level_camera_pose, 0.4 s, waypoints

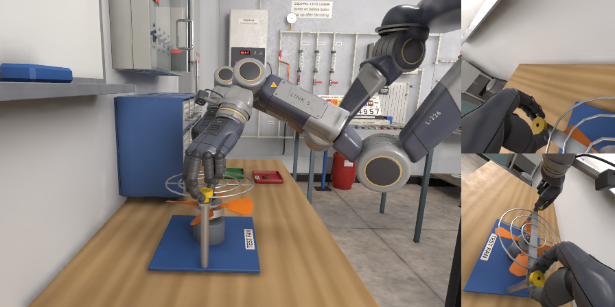R -39 195 807, 0 100 0, -35 0 -94, 19, tips 15 31 124, 23 63 125, 6 66 125, -10 41 59, -21 40 53. L -45 194 573, 0 100 0, 59 0 80, 19, tips 16 -30 123, 23 -64 125, 6 -65 125, -10 -40 61, -21 -40 55. Base. Camera 359, 0 21 98, 100 -2 0
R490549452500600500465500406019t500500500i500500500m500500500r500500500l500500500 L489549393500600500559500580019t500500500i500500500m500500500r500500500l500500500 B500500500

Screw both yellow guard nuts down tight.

R490549451501600500403501475005t501513496i500495498m499493498r500502497l500501498 L489548393500600500600500497004t500475491i498513496m500514494r500500497l500499497
